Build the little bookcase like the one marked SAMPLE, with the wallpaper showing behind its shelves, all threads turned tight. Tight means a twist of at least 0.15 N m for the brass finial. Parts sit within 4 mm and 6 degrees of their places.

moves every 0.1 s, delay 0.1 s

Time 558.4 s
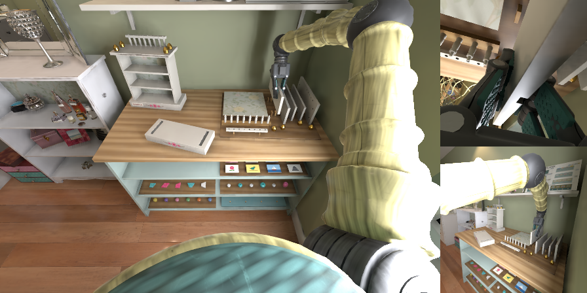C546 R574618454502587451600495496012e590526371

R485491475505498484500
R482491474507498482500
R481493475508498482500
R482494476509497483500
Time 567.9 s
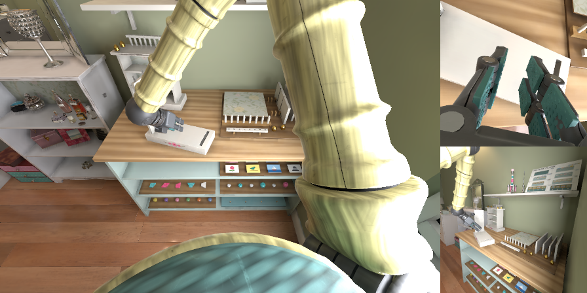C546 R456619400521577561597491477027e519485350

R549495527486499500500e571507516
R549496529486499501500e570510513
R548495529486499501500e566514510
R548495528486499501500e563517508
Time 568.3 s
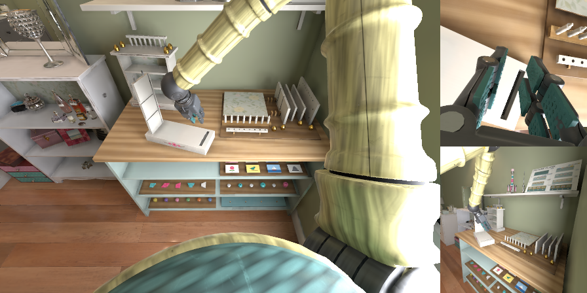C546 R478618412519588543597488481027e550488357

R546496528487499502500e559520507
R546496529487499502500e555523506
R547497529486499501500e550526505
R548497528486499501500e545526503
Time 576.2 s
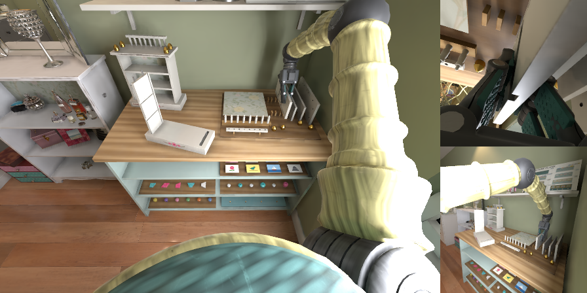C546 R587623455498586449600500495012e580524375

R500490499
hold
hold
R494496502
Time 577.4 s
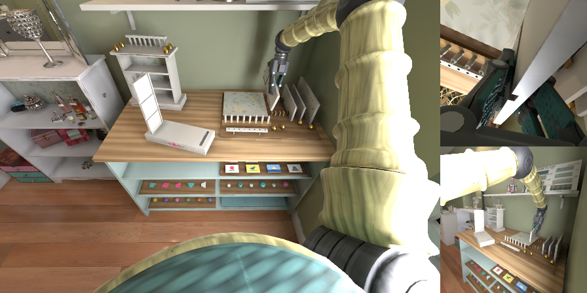C546 R568616464489594469599513504012e579515370

R471497514517497511500
R470496513517497510500
R469497513517498510500
R469497513516498511500
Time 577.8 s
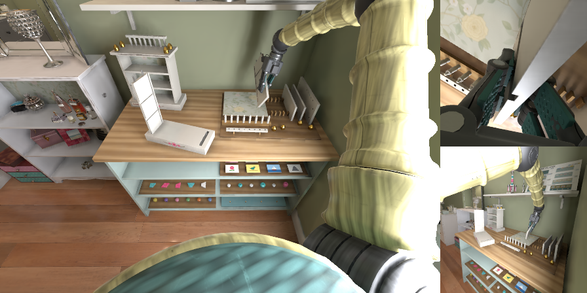C546 R556616470476597491596526514012e585510366

R468497513516498511500
R467498514517499511500
R465497514517500511500
R464496513517500511500
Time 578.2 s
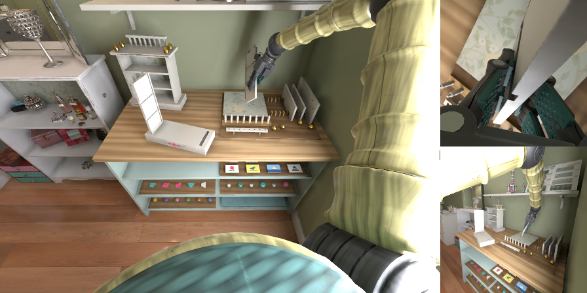C546 R542616476461591512590535524012e592510363

R462497513517500511500
R460497513517501511500
R458497512517502511500
R455497510516504511500
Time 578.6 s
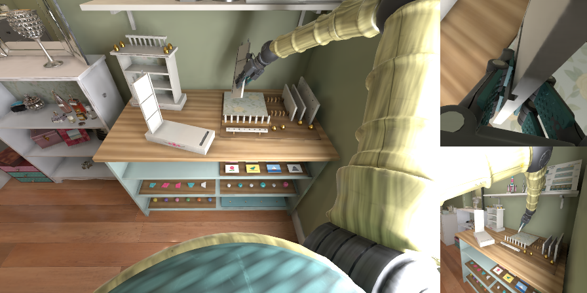C546 R526615482448579533585541533012e597515364

R451496508516505511500
R448496503516506510500
R448496496515507509500
R450495485513508508500
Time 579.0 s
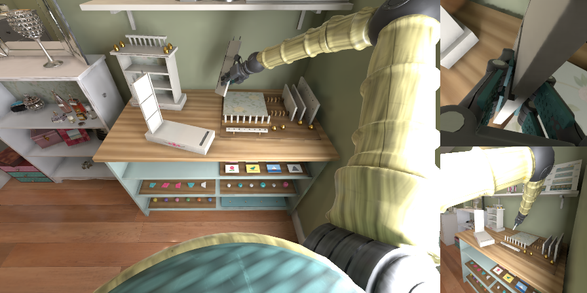C546 R505615486441561553581545538012e598522367

R455495475511509506500
R462495464509510504500
R468495456507511502500
R476495451506512500500
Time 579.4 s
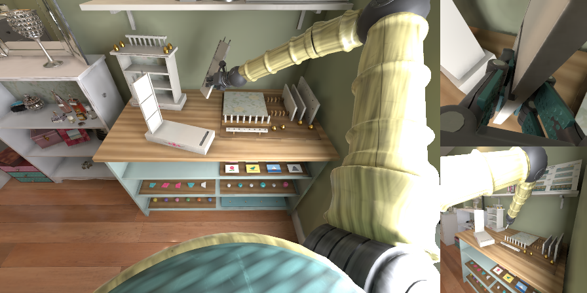C546 R486613476445545570582546535012e591519368

R483496448505513498500
R488497447503514496500
R492498447501515493500
R495498447500516491500
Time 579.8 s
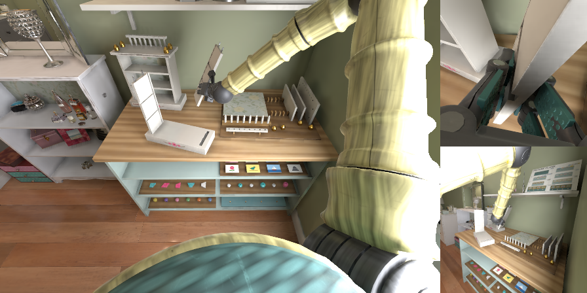C546 R478611454460540583588543522012e575503365

R497498447500516489500
R499500449499516487500
R500501452498515486500e435471474
R500501455498514486500
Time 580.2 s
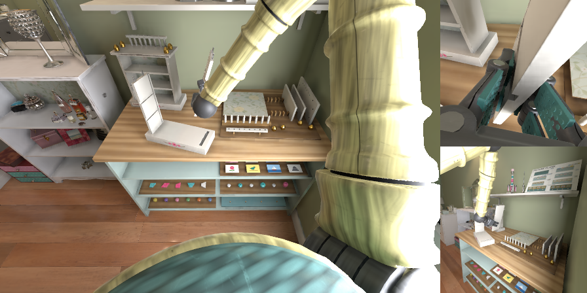C546 R476611432486543589596529501012e548486355

R501502457498513485500
R501504459497512484500
R501506460497511484500
R501509464497510484500
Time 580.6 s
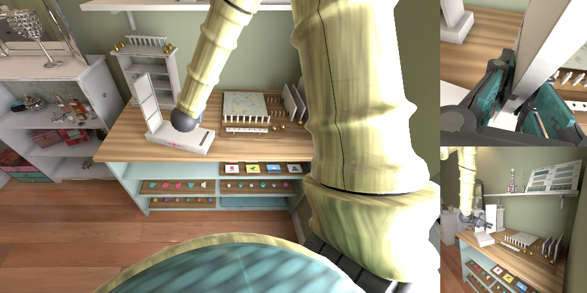C546 R477611415509546588598511484012e523478344

R501512469497509485500
R500513479497507488500
R500512488498505492500
R500508495
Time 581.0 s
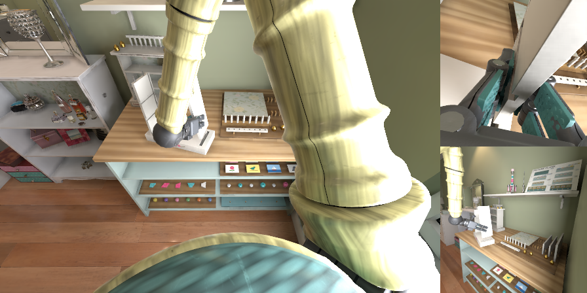C546 R478616399533544583594486470012e505480338

hold
hold
hold
hold
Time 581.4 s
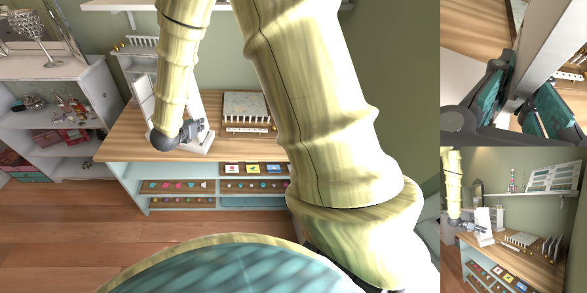C546 R478618398536544582593483468012e501481338

hold
R499500501
hold
hold
hold
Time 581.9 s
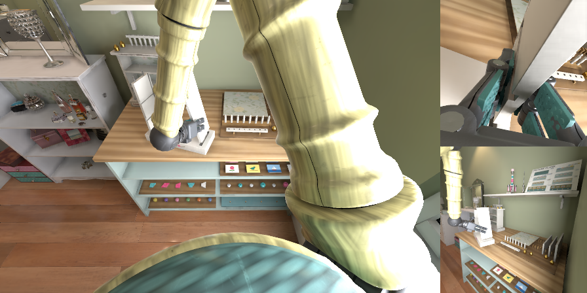C546 R478618399536544582593483468012e501481338

R500503499
R500507499
R500508499e499506507
R500506499e500505506
R500505500
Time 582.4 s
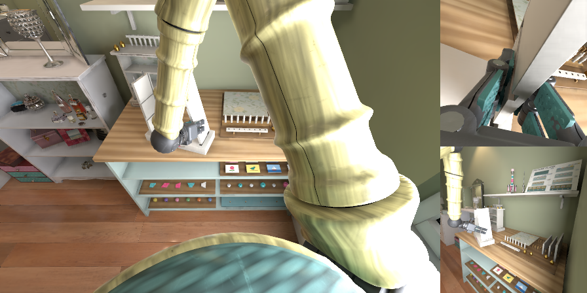C546 R478621398536544582593483468012e501483340

R500504500
R498503499
R496502498
R495502497499500500500
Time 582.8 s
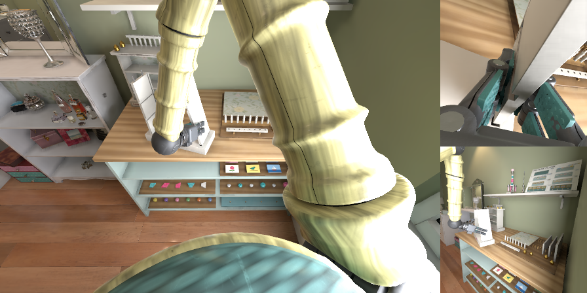C546 R478622398536544582593483468012e500485341

R496502496500500501500
R500502496502500505500
R504502495502500510500
R506503496500500512500
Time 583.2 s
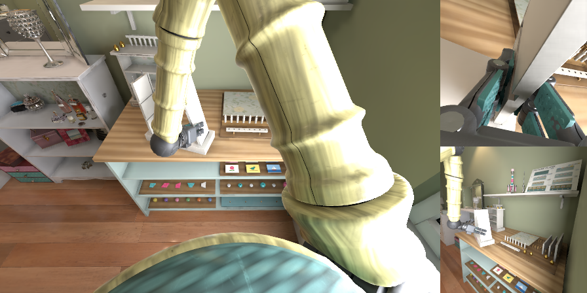C546 R477623397535543583594485468012e499485341

R506504498498500510500
R505506500497500507500
R503507501497500505500
R502508501
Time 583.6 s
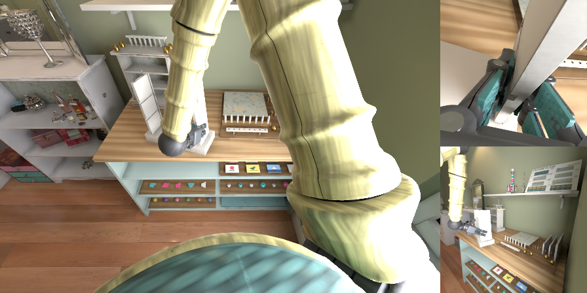C546 R480625397529548583595498468012e506484345

R501508500499500501500
R501507500
R501505500
hold
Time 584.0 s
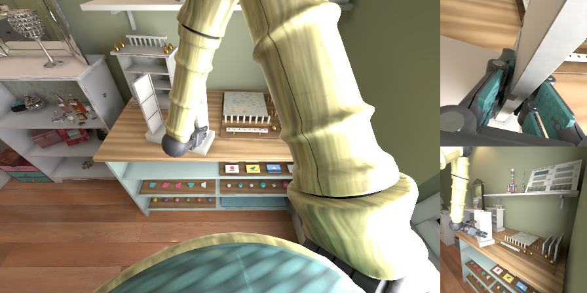C546 R480628397527550582595500468012e508487347

hold
hold
hold
R499501500
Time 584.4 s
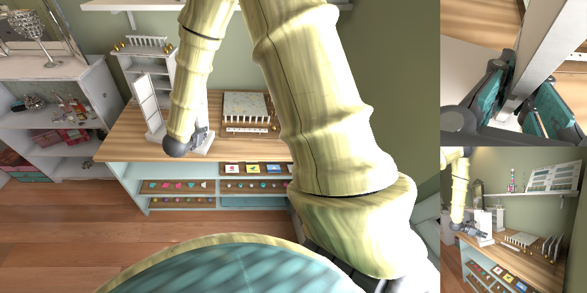C546 R480629398527551582595500468012e508487348

hold
R500501500500500500518
R500501499
hold
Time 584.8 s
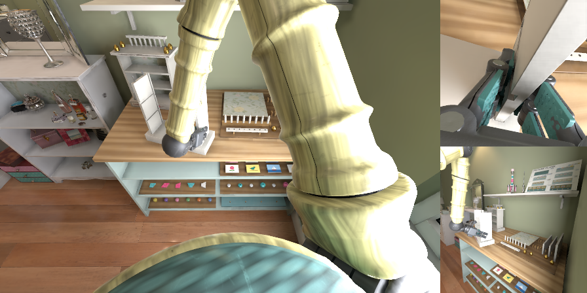C546 R480629398527551582595500468012e508487348

hold
R498498496
R495495486
R492492475
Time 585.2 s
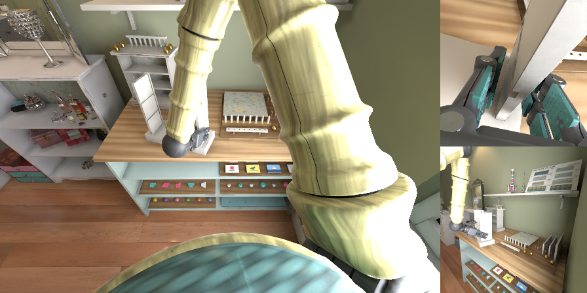C546 R480629397527551582595500468030e507487347

R489490467
R489489465
R492489466499500501500
R499489471498499503510
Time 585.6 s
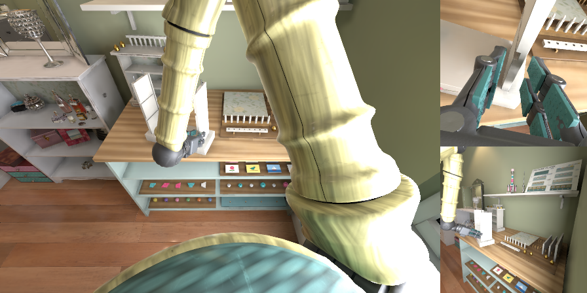C546 R476625384527551582595500469030e503483341

R509487478498498504500
R520486488497498505500
R528486499496497506500
R534487511496497507500
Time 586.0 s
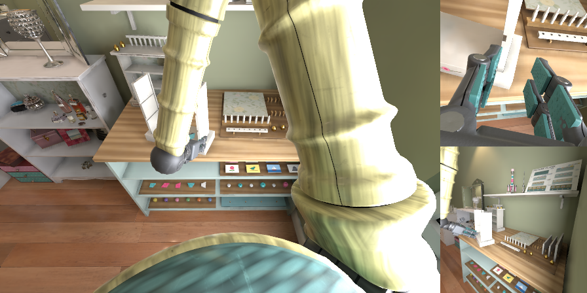C546 R478620374523554581596504471040e510476337

R538490524495496508500e580490509
R539493533495495509500e590497510
R537495540495495509500e591503507
R534497543494495509500
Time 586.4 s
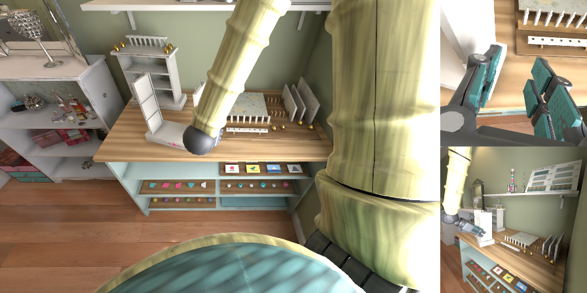C546 R495615383510562578596514476040e543472340

R531499545494494509500
R529501546494494509500
R529503547494494508500
R528504547493494508500e553518496
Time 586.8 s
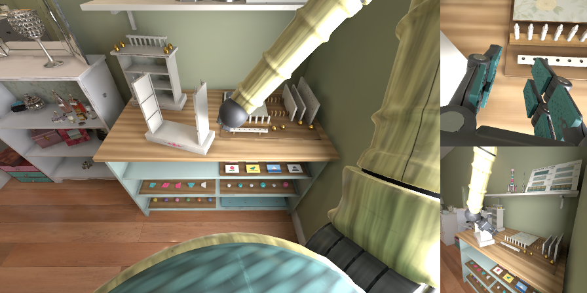C546 R509615403494569572595526483040e579477340

R527504548493493508500
R528505547492493508500
R527507547492493508500
R526508546492493508500
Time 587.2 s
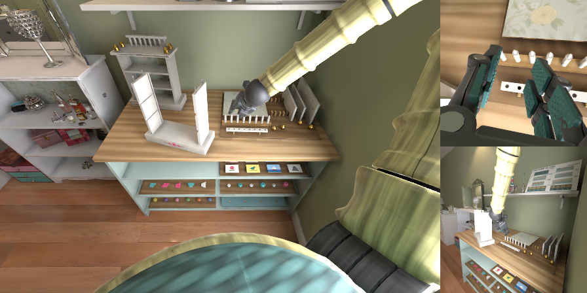C546 R521617423479575562593535489040e596483338

R528509546491492508500
R529509546490492508500
R530509544490492508500
R531510542490492508500
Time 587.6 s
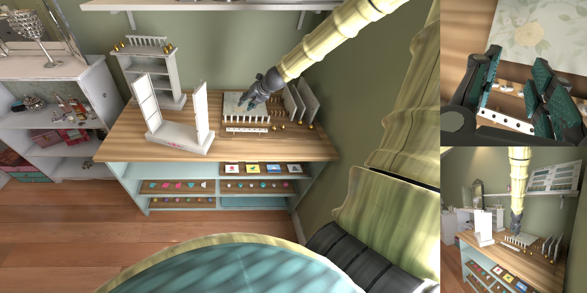C546 R534621444462579548589546494040e589485344

R534511541489492508500
R536512540489492507500e490536534
R538512537489491507500e498543534
R539512534489492508500e506551533
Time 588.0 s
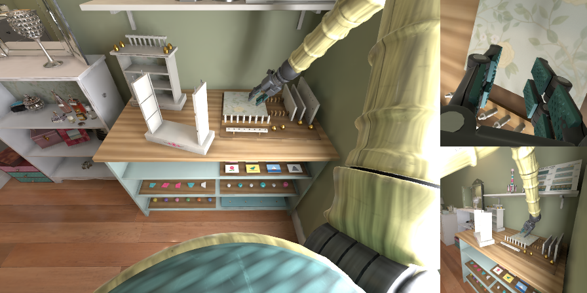C546 R549626462448581529584555496040e582496358

R542513530489492508500e511557531
R539512524490493507500
R530509515492495505500
R519505508495497503500
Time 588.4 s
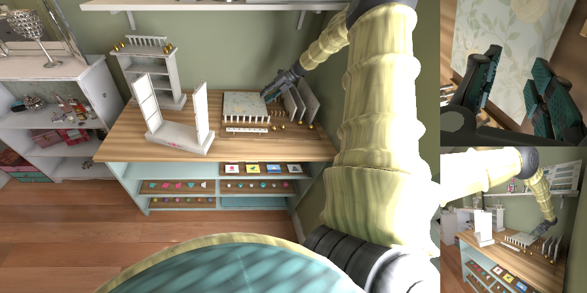C546 R567632475437578508578563496040e585520371

R507501502
R501498499
R498497498
R497498499
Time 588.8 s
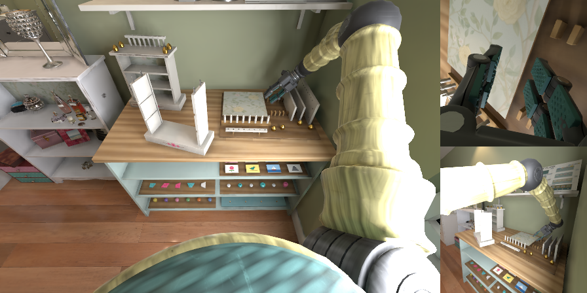C546 R571634476435576502576565496040e586527373

hold
R499500500
hold
R501501499
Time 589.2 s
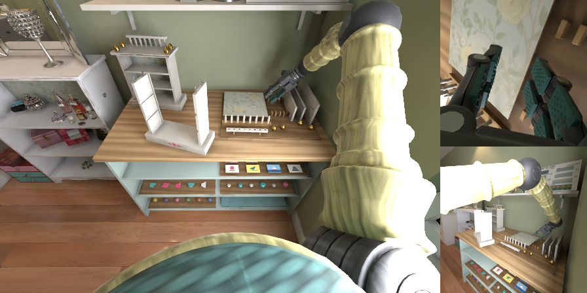C546 R572633477435576503576565496040e587527374

hold
R498498499
hold
hold
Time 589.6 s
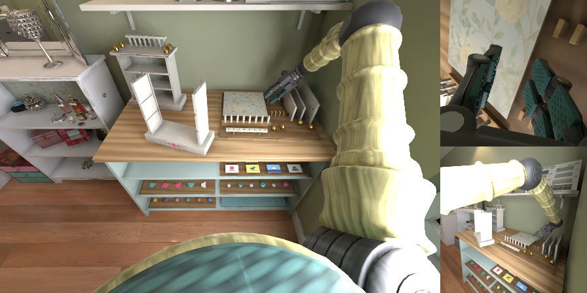C546 R572633477435576503576565496040e587527374

R496505500
R491513500
R488516500501500500500
R488515500
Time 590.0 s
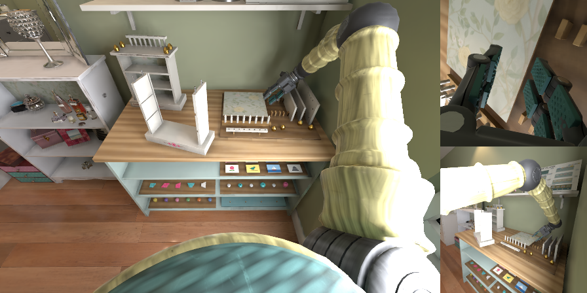C546 R571635477435576503576565496040e586529375

R492511499
R495508500
R495504500
R493500500500500501500
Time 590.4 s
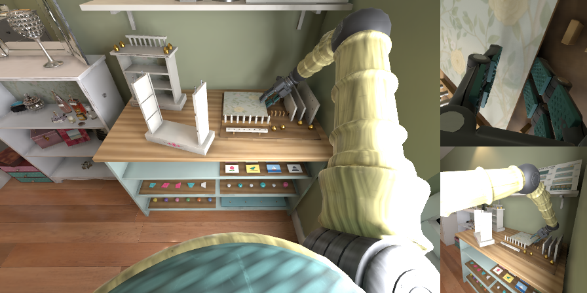C546 R566641477435576503576565496040e585532376

R490496500500500504500
R489492500501500506500
R486490500501500509500
R481488500501500511500
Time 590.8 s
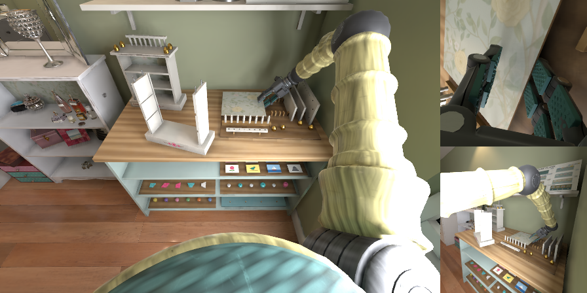C546 R564641477432574503573568496040e586532376

R478492500500500512500
R475496500500500511500
R474499501500500510500e499510503
R473499501501500509500
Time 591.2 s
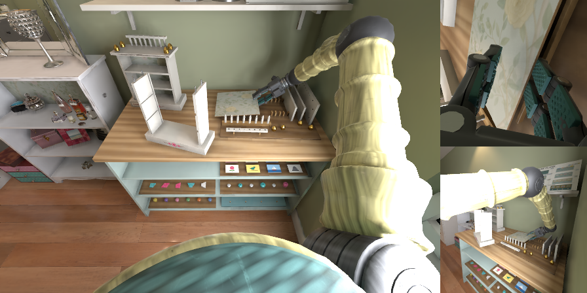C546 R554638478421561504560580497040e590535376

R475499500501500507500
R478499500500500506500
R483494500500500504500
R488486500500500503460
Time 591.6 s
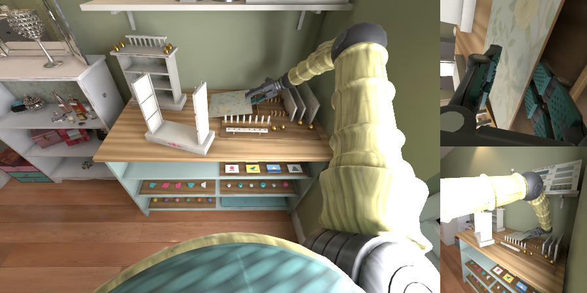C546 R543638478414551504551586497040e588539377

R490477500500500503500
R491473500
R491476500500500502500
R492480500
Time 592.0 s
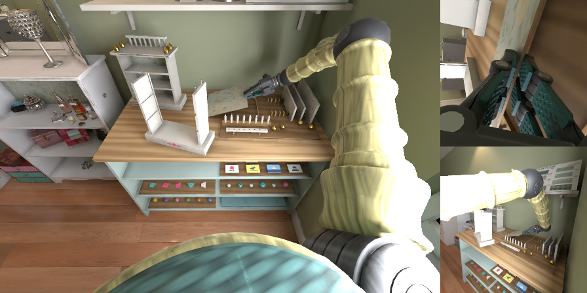C546 R538630479412548504548588497005e589535376

R496489499
hold
R499498499
hold
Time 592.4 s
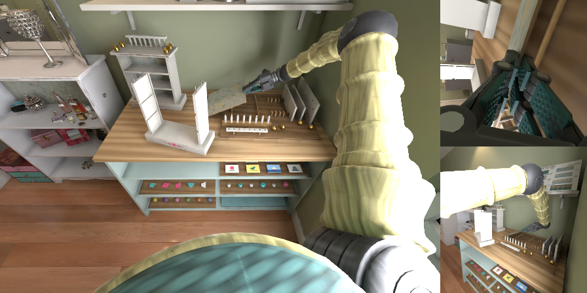C546 R536624479412547504546589497004e589532375

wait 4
R500499499
hold
hold
R500487499
R500475499501499499500
R499464495505497499500e501477491
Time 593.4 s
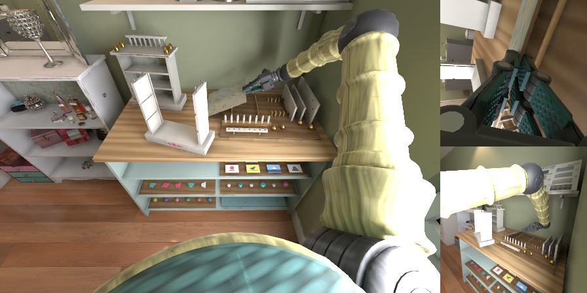C546 R537623478412546504546589497004e589531374

R498460490509494499500e505472486
R497461481513492499500e511468481
R496464473515490499500
R494468467515489499500
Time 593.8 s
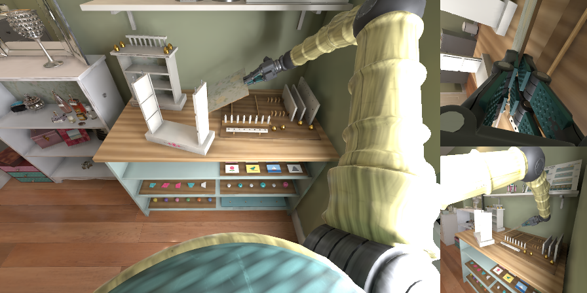C546 R536607474413549503549587512004e591518368

R491470464515489499500
R488473463516489500500
R485475462516488500500
R480477463515488501500e514480477
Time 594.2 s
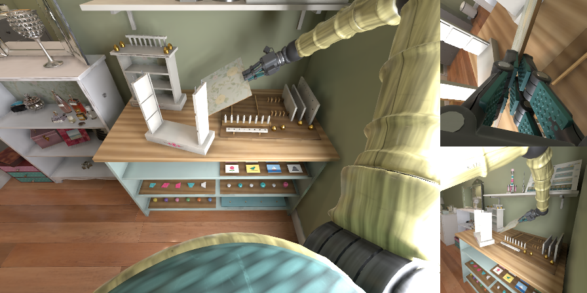C546 R533595460413550501547579539004e599505356

R474478467515488502500e511484481
R466481474515488503500e508492489
R459485482515489504500e503499497
R455493493515489505500e497509508
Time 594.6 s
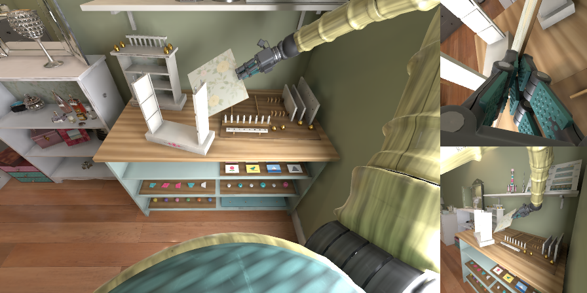C546 R521586446413549498537568564004e604497348

R453499503515489506500e492517518
R453505512514490508500e489525526
R454510517514491509500e487532530
R456515519514492510500e486538532
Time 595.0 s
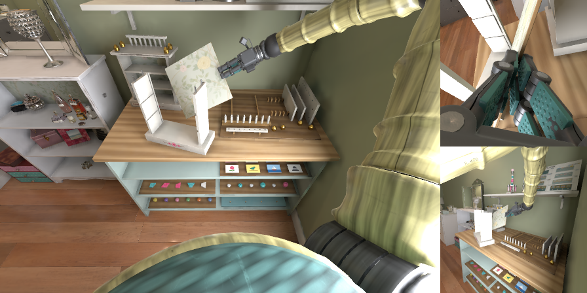C546 R501585446410543493520554582004e600503355

R458518520514493511500e485541532
R461522519514494512500e484544531
R464526517514494513500e484547529
R466530513513495513500
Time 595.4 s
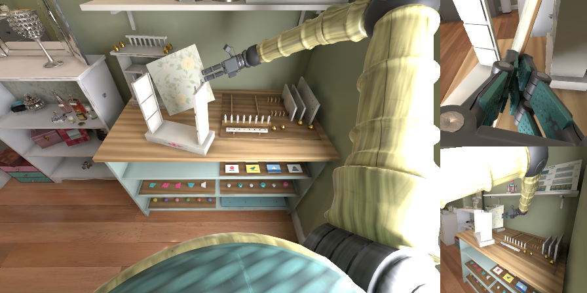C546 R483592454406532490502536593004e592519368

R469533510513496514500
R472536504513497514500
R476537500512498514500
R482533495511498513500
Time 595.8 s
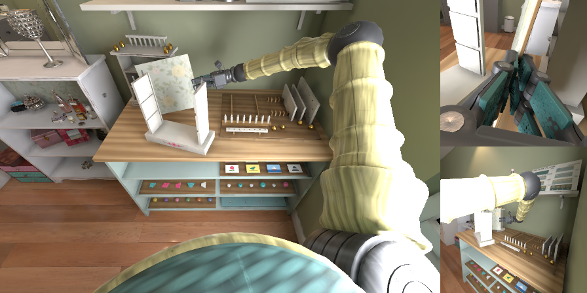C546 R469606458402516487489516598004e586540378

R488528492509499511500
R494521493505500507500
R498515496502500503500
R499510499
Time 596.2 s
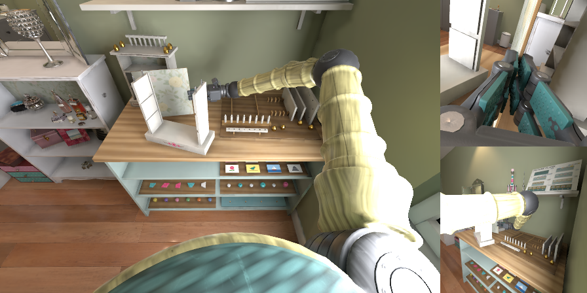C546 R463619456401503486486501599003e584556382

R499508499
R500505499500500501500
hold
hold
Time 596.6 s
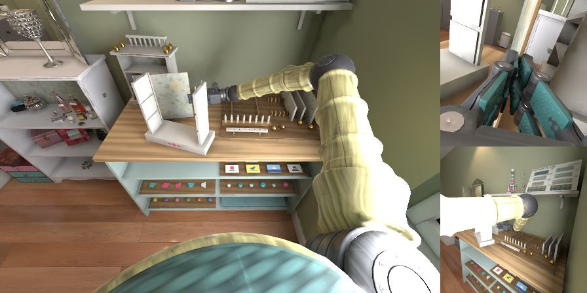C546 R463623456401502486486500599003e584559383

hold
R499499500500500500510
R499499500500500501507e498499500
Re499500500
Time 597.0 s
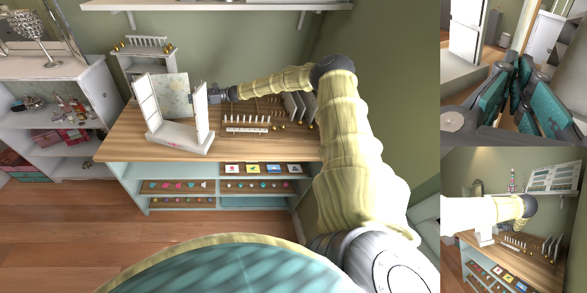C546 R463623456401502486486500599003e584559383

R499500499500500500500
R497496499500500497500
R493488498501500494500
R488479496502500489500
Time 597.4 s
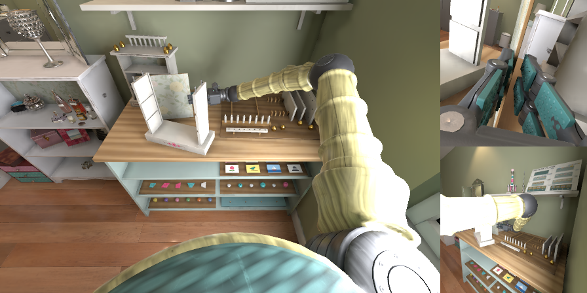C546 R463623456401503486486501599013e583558383

R485474496502501485500
R486475496503501482500
R489480497503500481500e476446491
R493483499503500480500
